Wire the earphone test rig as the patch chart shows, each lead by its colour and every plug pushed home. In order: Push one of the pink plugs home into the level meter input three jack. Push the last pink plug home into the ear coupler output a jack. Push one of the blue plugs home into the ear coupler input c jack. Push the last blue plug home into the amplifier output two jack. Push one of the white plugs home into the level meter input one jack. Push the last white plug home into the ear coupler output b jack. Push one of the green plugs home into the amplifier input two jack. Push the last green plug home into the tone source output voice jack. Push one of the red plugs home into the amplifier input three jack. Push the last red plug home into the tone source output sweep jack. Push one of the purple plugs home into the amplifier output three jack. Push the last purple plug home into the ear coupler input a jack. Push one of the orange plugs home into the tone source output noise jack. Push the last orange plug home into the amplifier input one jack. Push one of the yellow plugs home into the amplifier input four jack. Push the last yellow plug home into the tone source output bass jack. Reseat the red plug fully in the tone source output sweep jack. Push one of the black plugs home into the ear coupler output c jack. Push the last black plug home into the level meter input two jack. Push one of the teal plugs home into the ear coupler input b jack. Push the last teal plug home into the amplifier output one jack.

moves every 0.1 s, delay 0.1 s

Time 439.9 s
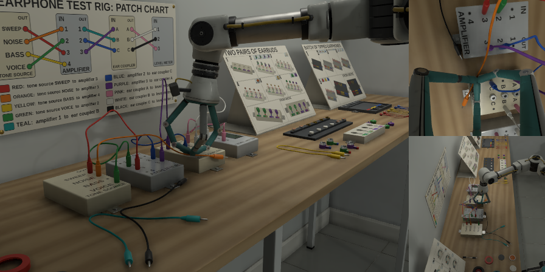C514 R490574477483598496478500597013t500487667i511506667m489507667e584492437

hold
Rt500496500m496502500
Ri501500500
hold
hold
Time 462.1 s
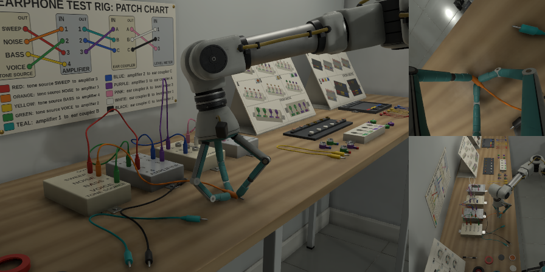C514 R513585438521597491411522539012t500483665i509505666m491505666e588494437

hold
R500499499t500507498i490495495m509495495
R500497499t500508497i489494494m510494494
R499492499500500501500
R497485499500499502500t500508497m511494494e503493500
R494476501501498504500e505489499
R489467503501497506500t500508496
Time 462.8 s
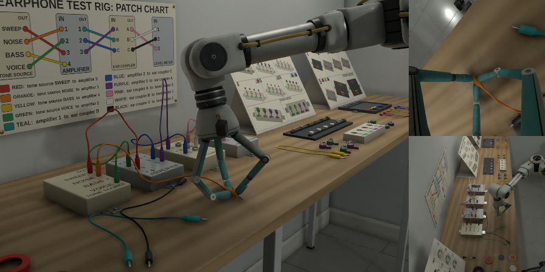C514 R513583438520598491410522539010t500484665i509504665m491504665e588492437

R483458506502496509500
R478452508502495511500
R474448510503495513500
R471445512503494515500
R470445512504494516500
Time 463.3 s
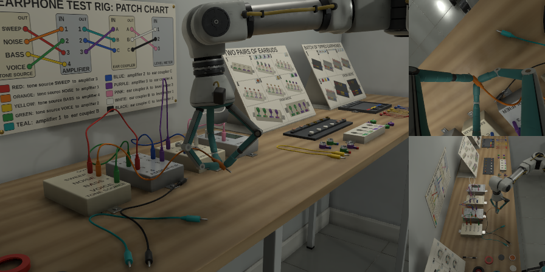C514 R505568441509599494407510535010t500485665i509504665m491504665e590488436

R469446513504493516500
R467451514504493517500e501490499
R463458516504493517500e501491499
R458468518504493518500e496494500
R454478520505492519500
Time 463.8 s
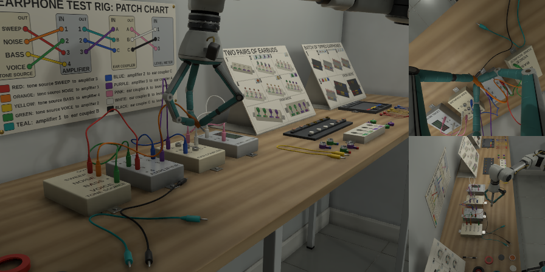C514 R491549447487599499404488526010t500485665i509504665m492504665e592484436

R450488523505492519500
R447495525505492520500t500508495i489495494m510495495
R445498525505492520500
R445501525505492521500
R448504523505493519500e485513502
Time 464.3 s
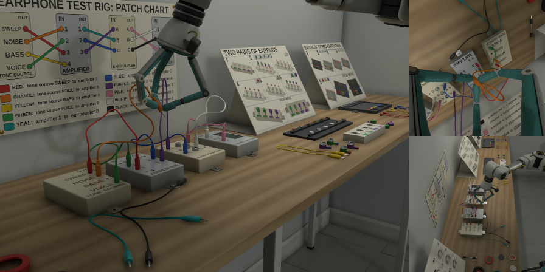C514 R470543456463593502408463514010t500485664i509504665m491504665e587485436

R453509521504493518500e484514502
R462517516504495514500
R471524512503496511500
R480533506
R487538503
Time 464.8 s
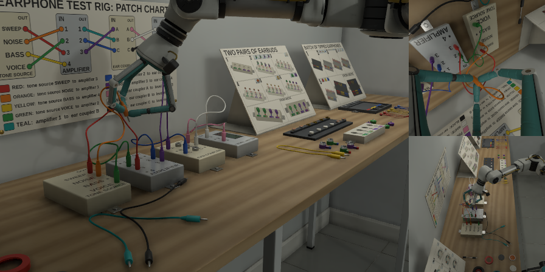C514 R451547465444583502417444504010t500485664i509504665m491504666e581490437

R492541500
R495539499
R497533498t500509497i488494494m512494494e497512499
R498526498
R499518498
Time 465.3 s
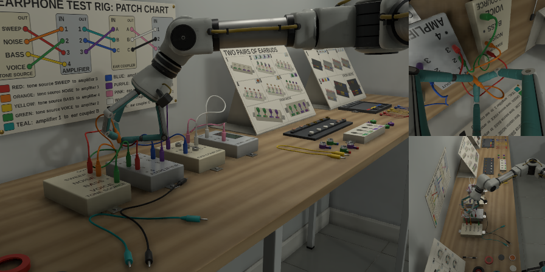C514 R447562466441581502419441503010t500485665i509504665m492504666e578497437

R500512498
hold
hold
hold
hold
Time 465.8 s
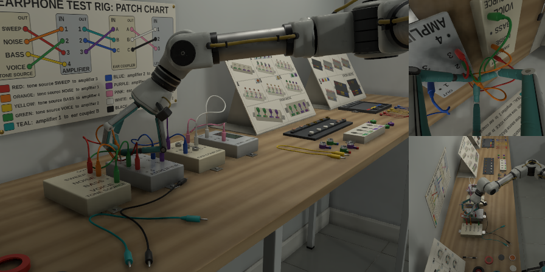C514 R447568466441581502419441503010t500485666i509504666m492504666e577498437

R501497499
R501494499
R500488499
R500483498
R500479498
R501476498500501500500
R501476499500504500500
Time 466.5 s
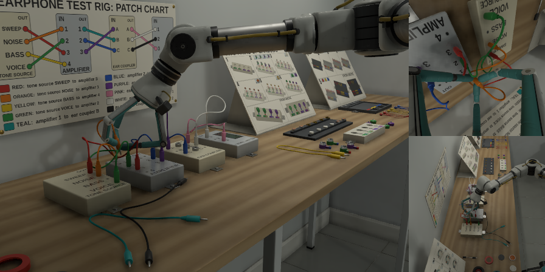C514 R447564466441581502419441503010t500485666i509504666m492504666e578497437

R502477499499508499500
R502480499498513498500
R503484499498517497500e499491500
R503487499498520497500e497491500
R504489500498523496500
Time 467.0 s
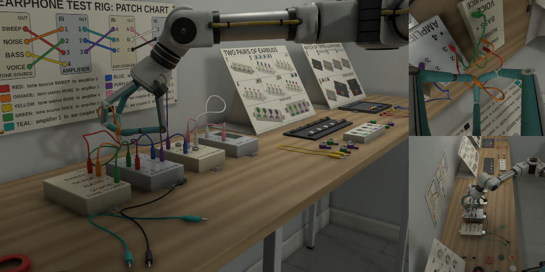C514 R448556467444582509419443516010t500485666i509504666m492504666e578493437

R504490500497524496500
R504490500497525496500
R503491501497525496500
R503490500497525496500
R503490500497525496500
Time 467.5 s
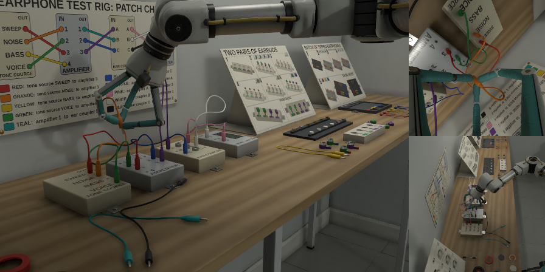C514 R450553468452585521425448541010t500485666i509504666m492504666e575491437

R504490501497525496500e480492499
R503490501497525496500e479491498
R503490501498525495500e478490497
R503490501498525495500
R504490502498525495500
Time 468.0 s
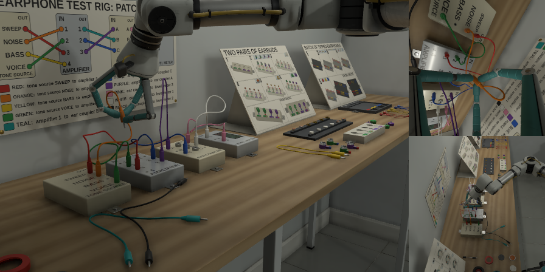C514 R452550470468589532443455568010t500485666i509504666m492504666e566487436

R503491502497525496500
R503491502497525496500
R503491501497523496500
R502492501498520496500
R502493501499515497500
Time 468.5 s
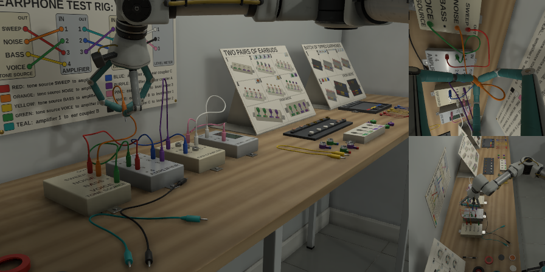C514 R454547471483592536464460584010t500485666i509504666m492504666e558485435

R502495500499511498500
hold
hold
hold
hold
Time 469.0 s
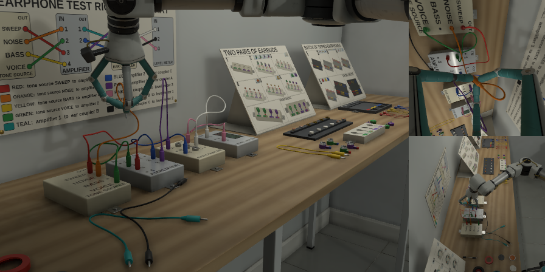C514 R455546472491593536476463589010t500485666i509504666m492504666e554484433

R499500498502501500500
R498503498504503501500
R496507498508505502500e495502499
R494512498511508502500
R492516497514510503500
R491521496515511503500
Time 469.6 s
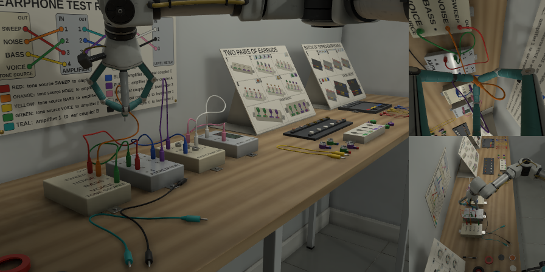C514 R454548472491590543480457588010t500485666i509504666m492504666e553484433

R491524497514509503500
R493526497511507502500
R495526496507504501500
R497526496504503501500
R499525496
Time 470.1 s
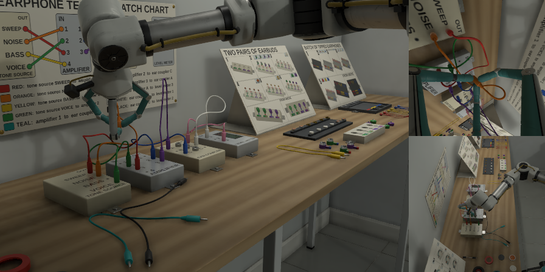C514 R451557472495582558492442581010t500485666i509504666m492504666e547490432

R500522496e497510500
R501519495
R501514495
R502510496
R502507497
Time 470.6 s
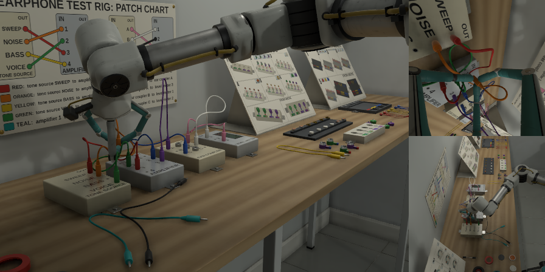C514 R451566471495581559493441580010t500485666i509504666m492504666e546495432

hold
hold
hold
hold
R500501499
R500503500501500499500
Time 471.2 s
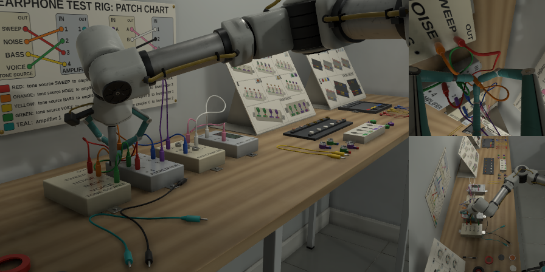C514 R451568471495581559493441580010t500485666i509504666m492504666e546495432

R500505501
R500507500502499498500
R501507498
R501506496
R501504495
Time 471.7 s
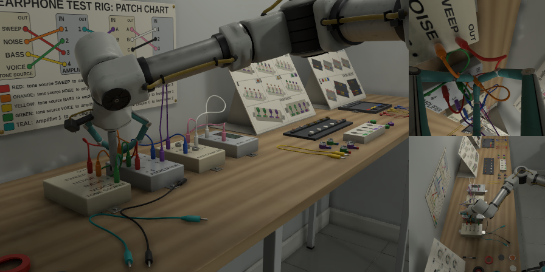C514 R452570471496580560492440580009t500486666i509504666m492504666e545497431

R501505494500500500500t500509495i487493494m512493494
R501507494
R501508495
R501507498
R500507498
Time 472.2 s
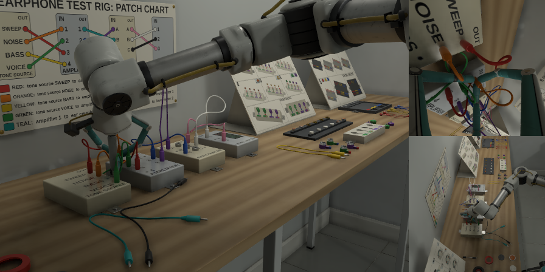C514 R452572470496580560492440580007t500488665i508504665m492504665e545498431

R500505499
hold
hold
hold
R501503498t500506497i489494494m511494494
R501502498t500501500i496498498m504498498
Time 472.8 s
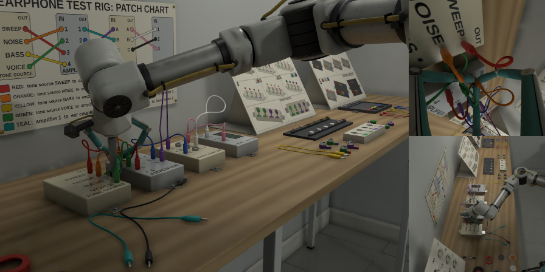C514 R452573470496580560492440580007t500488664i508504665m492504665e545498431

R501501498t500496502i504503501m496503501
R501500499t500494503i507504502m493505502
R501497499497500500500t500494503i507504502m493505502
R501493498493500500500t500494503
R501491496487500500500t500495503i501501500m499500500
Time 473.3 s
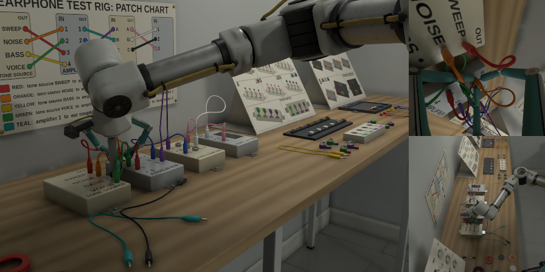C514 R452573470496581558492441581021t500485666i515509667m485509667e545498432

R501490495482501499500i499500500m501499500e501490500
R500489495482501499500t500498501e500490499
R500490495484500500500t500499501e498491500
Rt500501500
R500496497494500500500t500502499
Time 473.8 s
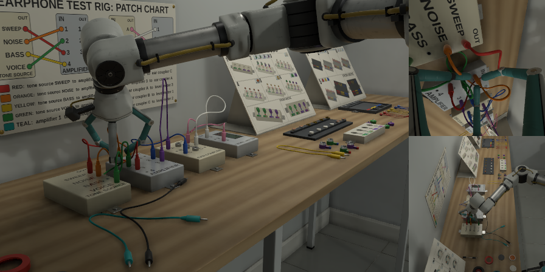C514 R452571468497591542492458590023t500480669i515509667m485508667e546495432

R500497498
Rt500502499
hold
hold
Rt500501500i499499500m501500500
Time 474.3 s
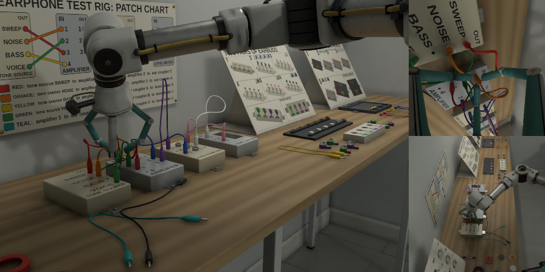C514 R452570467497593537492463593021t500483668i515509667m485508667e546494432

Rt500505500i496497500m504498500
Rt500505500
Rt500505500i496497500m504498500
Rt500505500i496498500m504498500
Rt500501500i499499500m501499500
Rt500506496i492496496m507496496
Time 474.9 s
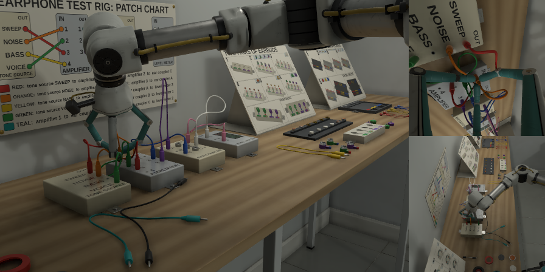C514 R452570467497593537492463593008t500491668i510505668m490506667e546494432

Rt500511492i486492491m514492491
Rt500511493i486492491
Rt500508495i487493492
Rt500507496
Rt500507497m513493493
Ri487494493
Rt500506497i488494493m512494493
Rm512494493
hold
Rt500505498i489494494m511494494
R500501499
R500502499
R500505498i490495494
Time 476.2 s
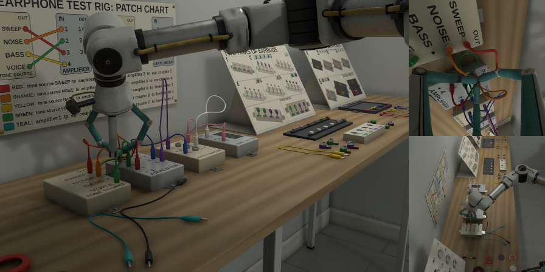C514 R452570467497593537492463592005t500494665i509505667m491505667e546494432

R500508498m510495495
R501511498t500504498
R501513498
R501514498
R501514498t500504498i489493494m511493494
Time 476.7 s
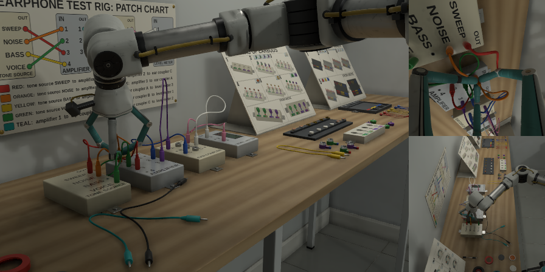C514 R452571467496593537492462592005t500495664i509506666m491506666e546495432

Rt500505498i487492494m513492494
Rt500505498i486492492m514491492
R501509499t500506498i485491492m515491492
Rt500505499i486491492
Rm514491492
hold
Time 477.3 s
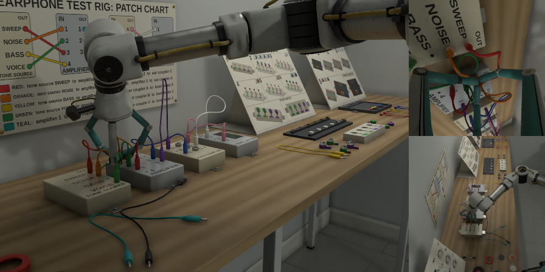C514 R452573467496593537492463592004t500497662i509506667m490506667e545496432

Rt500504499i487492492
Rt500498507i492495501m509494501
R501504498t500479524i511505520m490505520
R501502499t500457533i533519530m468518530
R501497500t500456526i532519523
R501501499t500452519i528516512m462523515
R501506497t500452512i515509505m471517506
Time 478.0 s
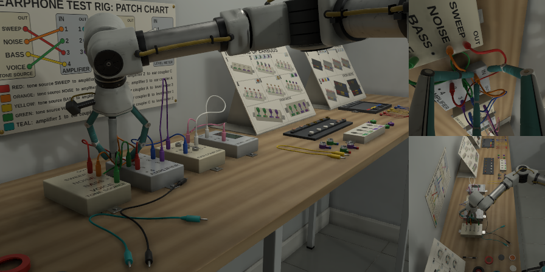C514 R452569467496593538493462592058t500482690i540523697m463521697e546494432

R501504496t500451508i511507503m477514503
R501501495499499499500t500447506i507504501m484511500
R501499497494499498500t500446504m490508499
R501499499487500498500t500452502i502502499m493506498
R500492503482500498500t500479499i507504499m484512497
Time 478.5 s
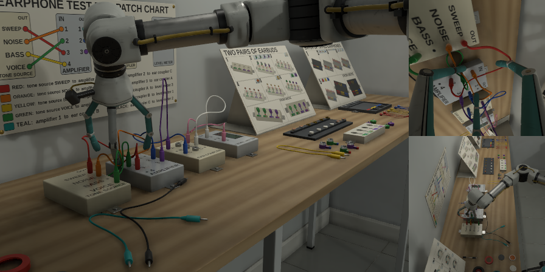C514 R452568467497594534491466594106t500441700i553530701m448528702e545493431

R502485502478500498500t500519499i483491499m510498499
R502486502477500498500t500542494i460477493m534484494
R500488502478500498500t500554488i444468484m553471486
R500492501483500499500t500499498i503502500m501500499
Rt500472506i529516506m476514504
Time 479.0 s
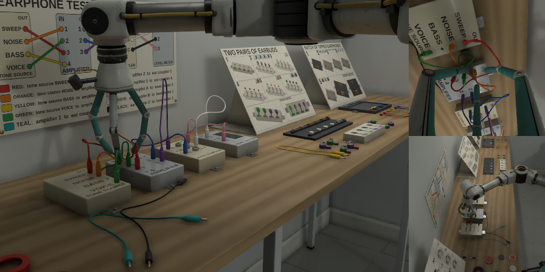C514 R452564467500600509491491599025t500479694i514508693m482510696e540492429

Rt500463508i538522508m465520506
R501498498t500482503i519511501m482510501
hold
hold
Rm497502500
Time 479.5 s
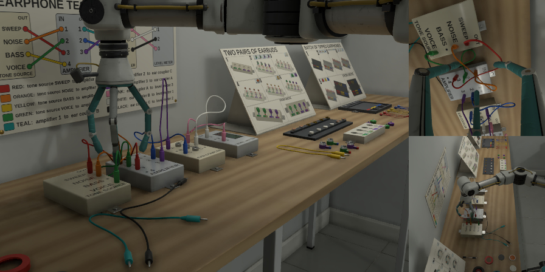C514 R452563466500600500491500600097t500445700i548527700m453527700e537492428

R501497499m498502499
R501495499
R500493499
R500492498
R500491498e496495497
R501491498
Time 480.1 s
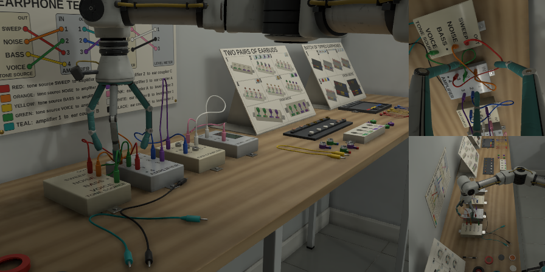C514 R452562467500600500491500600099t500444700i548528699m451529699e536491428

R501491498m500499500
R501491498m501499500
R500491499
R500491499
R500490498
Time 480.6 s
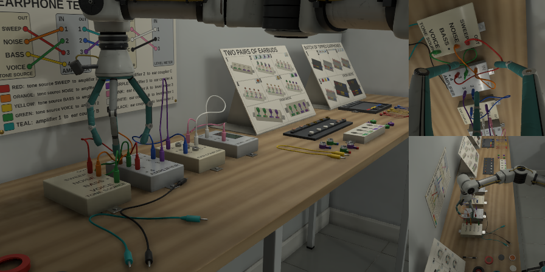C514 R452559467500600500491500600099t500444700i548528699m451528699e536489428

R501491498
R501491498
R501491498
R501491498
R500491498
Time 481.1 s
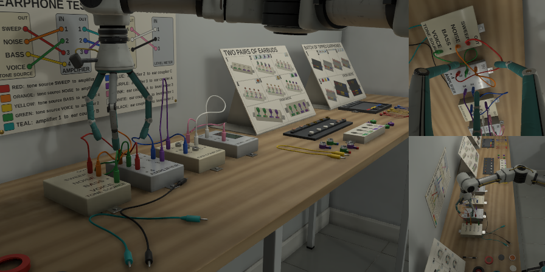C514 R452556467500600500491500600099t500444700i548528699m451528699e536488427

R500491498
R500491499
R500491499
R501491498
R501490498
